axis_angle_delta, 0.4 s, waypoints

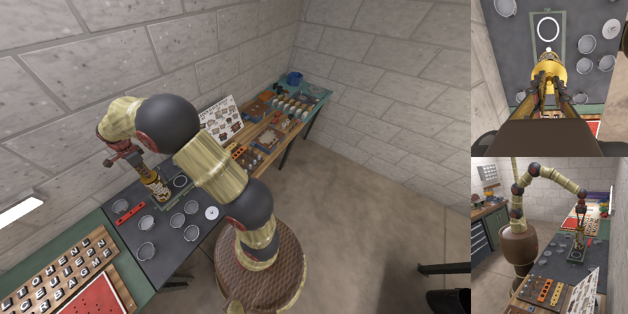R 627 100 302, -1 0 -100, -100 0 1, 14. Base. Camera 27 135 961, 40 -48 -79, -77 -64 0

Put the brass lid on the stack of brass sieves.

position: -0.1 0.0 -0.8; rotation: -0.60 0.80 0.11 0.1; gripper: 3.4
base: 0.0 0.0 0.0
